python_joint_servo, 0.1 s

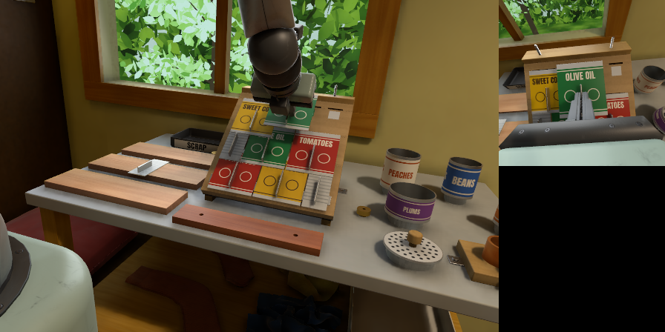R joints 14 34 -3 117 -30 -31 19, 657 -125 196, 83 1 -55, 0 -100 -1, 2. Torso joints 576. Base. Camera -46 -257 326, 90 27 -34, 31 -95 6
arm.servo_j([0.242, 0.600, -0.050, 2.049, -0.519, -0.541, 0.325])
arm.gripper.move(0.002)
torso.move(0.576)
base.move(0.000, 0.000, 0.000)

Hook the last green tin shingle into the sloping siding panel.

arm.servo_j([0.265, 0.646, -0.052, 2.014, -0.536, -0.572, 0.324])
arm.gripper.move(0.000)
